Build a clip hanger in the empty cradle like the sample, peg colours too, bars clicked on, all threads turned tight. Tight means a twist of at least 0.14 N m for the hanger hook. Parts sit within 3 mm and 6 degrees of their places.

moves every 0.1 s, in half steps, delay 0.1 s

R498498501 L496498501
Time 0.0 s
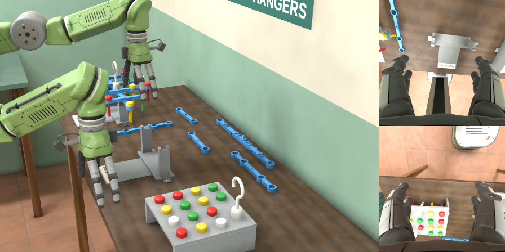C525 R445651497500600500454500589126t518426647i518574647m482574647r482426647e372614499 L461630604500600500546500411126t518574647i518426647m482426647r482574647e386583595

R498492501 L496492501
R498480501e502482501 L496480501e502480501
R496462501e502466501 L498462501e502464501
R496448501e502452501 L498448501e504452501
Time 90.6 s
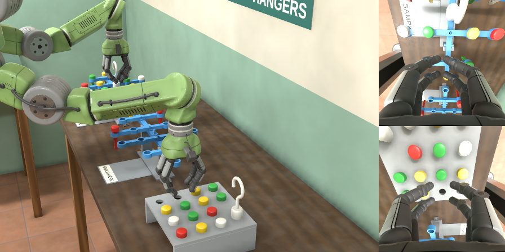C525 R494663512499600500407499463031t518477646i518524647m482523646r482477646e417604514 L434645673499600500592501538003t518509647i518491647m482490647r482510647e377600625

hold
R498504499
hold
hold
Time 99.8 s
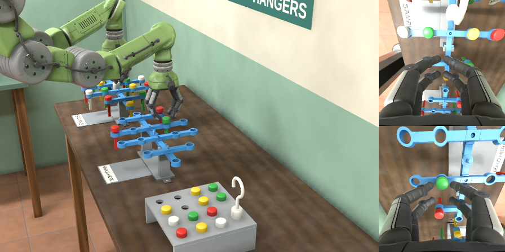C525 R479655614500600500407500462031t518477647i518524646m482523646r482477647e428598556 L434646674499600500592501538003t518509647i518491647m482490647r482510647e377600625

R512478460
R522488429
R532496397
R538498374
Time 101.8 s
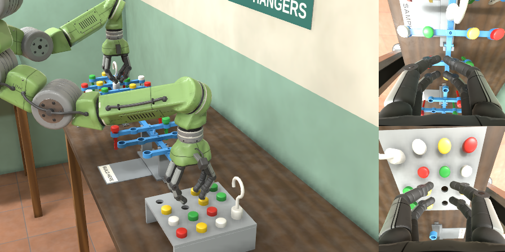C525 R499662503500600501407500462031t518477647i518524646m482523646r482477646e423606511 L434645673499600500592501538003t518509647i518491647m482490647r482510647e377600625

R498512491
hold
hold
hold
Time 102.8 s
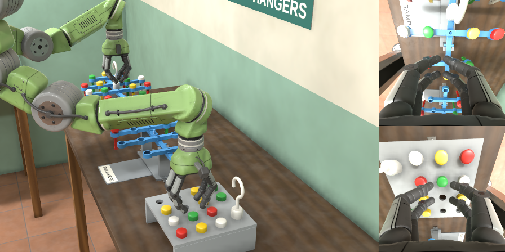C525 R500665499500600500407500462031t518477647i518524646m482523646r482477646e423606510 L434645673499600500592501538003t518509647i518491647m482490647r482510647e377600625

hold
hold
hold
R498500499
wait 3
R496512499
R497524497t500503500i500498500m500498500r500502500
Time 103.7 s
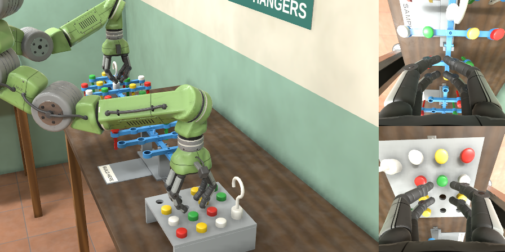C525 R500665500500600500407500462031t518477647i518524646m482523646r482477646e423607511 L434645673499600500592501538003t518509647i518491647m482490647r482510647e377600625

R496530499t500505500i500492500m500496500r500508500
R498524499t500505500i500491500m500496500r500509500
R498514499t500505500i500495500m500496500r500504500
R498502499501498498500t500501500i500501500m500495500r500504500
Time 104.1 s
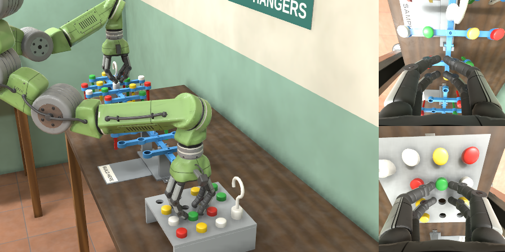C525 R499670499500600500407500462022t518480647i518519647m482520646r482482646e423608510 L434645673499600500592501538003t518509647i518491647m482490647r482510647e377600625

Re502486499
Rt500504499i500495499m500498499r500503499
Rt500509497i500487496m500491496r500509496
R498498499t500514495i500480493m500485494r500516493
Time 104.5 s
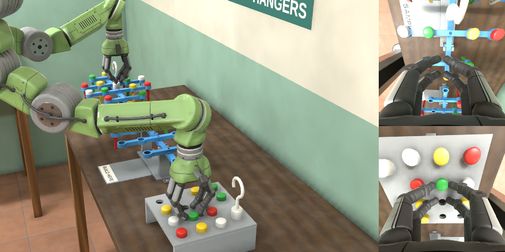C525 R499670499501600500408500461023t518481647i518520647m482516646r482486646e423608510 L434645673499600500592501538003t518509647i518491647m482490647r482510647e377600625

R498474499t500515494i500478491m500485493r500516493
R498444499t500515494m500489495
R498416499m500491496
R494406505t500515494
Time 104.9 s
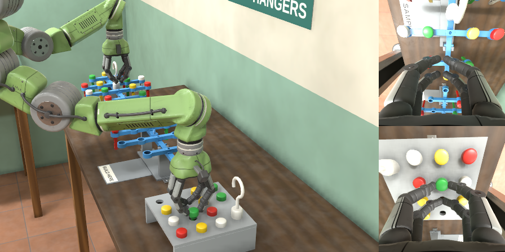C525 R500665499501600500408501461019t518483647i518518646m482507642r482495642e422606510 L434645673499600500592501538003t518509647i518491647m482490647r482510647e377600625

R488414528
R479430558
R468448595
R461458620
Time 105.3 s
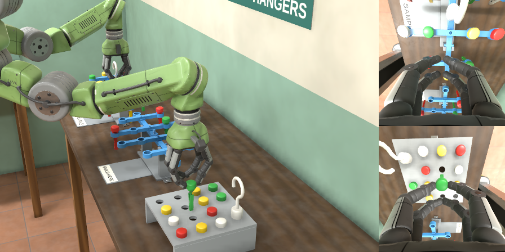C525 R497649505501600500408501461019t518483647i518518646m482507642r482495642e421600512 L434645673499600500592501538003t518509647i518491647m482490647r482510647e377600625

R455468633
R452472636
R449476635
R447478635
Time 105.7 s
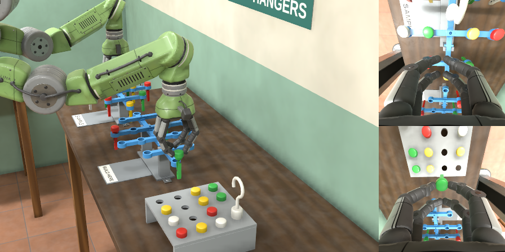C525 R489641530501600499408501461019t518483647i518518646m482507642r482495642e415599519 L434645673499600500592501538003t518509647i518491647m482490647r482510647e377600625

R445480634
R443482633
R439482632
R436486629
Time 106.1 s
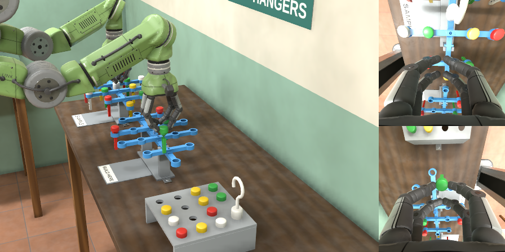C525 R478637558501600499408501461019t518483647i518518646m482507642r482495642e412598525 L434645673499600500592501538003t518509647i518491647m482490647r482510647e377600625

R433488631
R431490630
R430492628
R426494626
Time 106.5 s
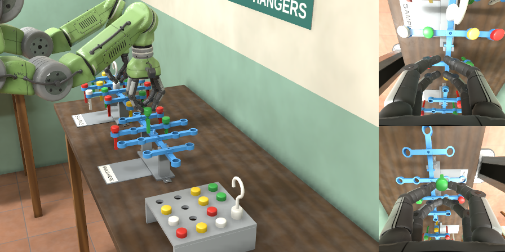C525 R466635584501600499408501461019t518483647i518518646m482507642r482495642e412597534 L434645673499600500592501538003t518509647i518491647m482490647r482510647e377600625

R425496624
R424500620
R429508609
R440518591
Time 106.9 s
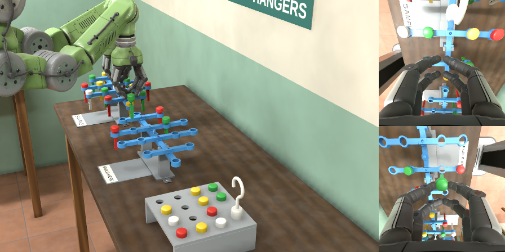C525 R451634610501600499408500461019t518483647i518518646m482507642r482495642e412597548 L434645673499600500592501538003t518509647i518491647m482490647r482510647e377600625

R461526557
R480530526
R494522507
hold
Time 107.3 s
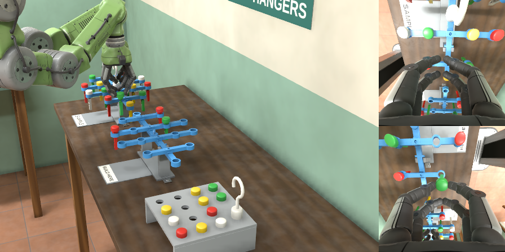C525 R442639623501600499408500461019t518483647i518518646m482507642r482495642e411600556 L434646674499600500592501538003t518509647i518491647m482490647r482510647e377600625

hold
hold
hold
R501510498
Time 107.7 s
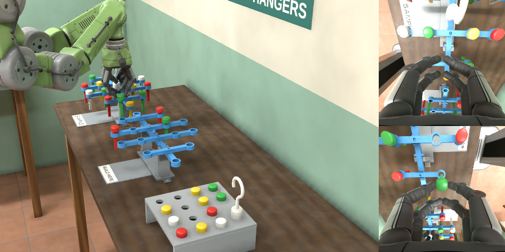C525 R442640623500600500408500461019t518483647i518518646m482507642r482495642e411601556 L434645673499600500592501538003t518509647i518491647m482490647r482510647e377600625

R503522497
R503534497
R501540496
R499544498
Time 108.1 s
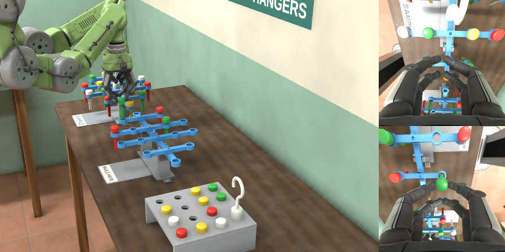C525 R443645624500600500408500461019t518483647i518518646m482507642r482495642e411603556 L434645674499600500592501538003t518509647i518491647m482490647r482510647e377600625

R499546498
R499538498
R499530498
R499518498
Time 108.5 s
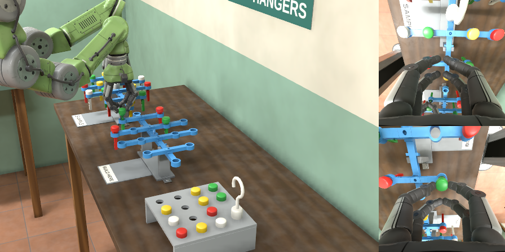C525 R443654624500600500408500461019t518483647i518518646m482507642r482495642e411607555 L434645673499600500592501538003t518509647i518491647m482490647r482510647e377600625

R499510498t500511496i500484494m500494497r500506497
R499504498t500504498i500494498m500498499r500502499
Rt500499500i500501500m500501500r500499500
Rt500499500i500501500m500501500r500499500
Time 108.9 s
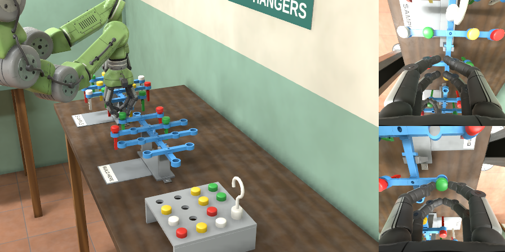C525 R443657624500600500408500461020t518482647i518518646m482507643r482495642e411608554 L434645673499600500592501538003t518509647i518491647m482490647r482510647e377600625

Rt500498500i500502500m500502500r500498500
Rt500498500i500502500m500502500r500498500
Rt500495500i500505500m500508501r500492501
Rt500497500i500504500m500510503r500488503
Ri500502500m500511503r500488503
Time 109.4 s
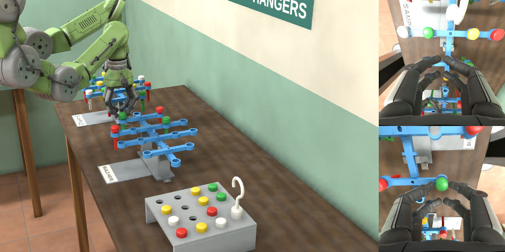C525 R443657624500600500408500461027t518478647i518522647m482511643r482491643e411608554 L434646674499600500592501538003t518509647i518491647m482490647r482510647e377600625

Rr500491503
Rm500505501r500494502
hold
hold
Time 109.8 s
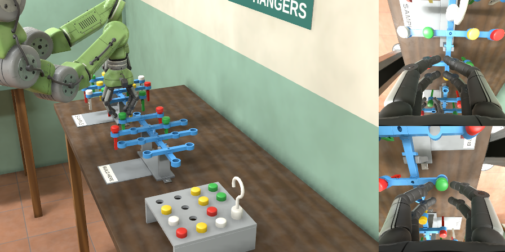C525 R443657624500600500408500461031t518477647i518524647m482521646r482479646e411608554 L434645673499600500592501538003t518509647i518491647m482490647r482510647e377600625

R499490496
R499482496r500499500
R502476494
R506476485
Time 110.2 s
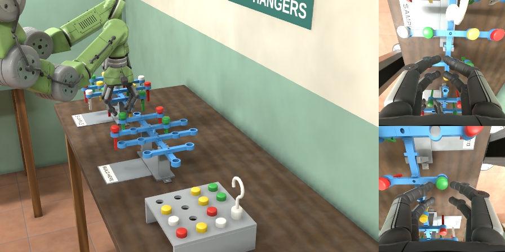C525 R443654624500600500408500461031t518477647i518524647m482523646r482477647e411608554 L434646674499600500592501538003t518509647i518491647m482490647r482510647e377600625

R522480460
R536488431
R555496403
R566498386
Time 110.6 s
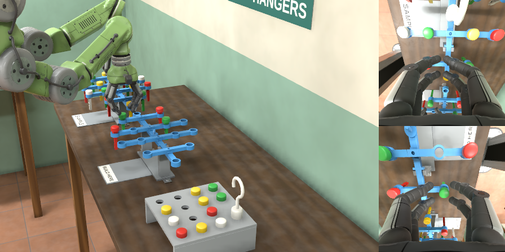C525 R448651614500600500408501461031t518477647i518524647m482523646r482477647e411608550 L434646674499600500592501538003t518509647i518491647m482490647r482510647e377600625

R571500377
R570500372
R570502372
R568504374
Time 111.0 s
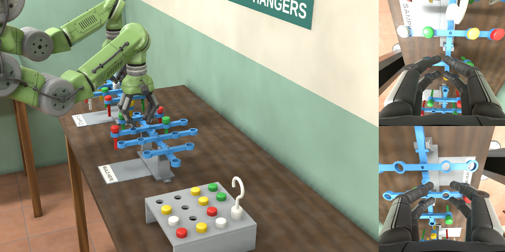C525 R463651590500600501408501461031t518477647i518524647m482523646r482477647e412610536 L434645673499600500592501538003t518509647i518491647m482490647r482510647e377600625

R564506373
R562508372
R561510368
R559510367
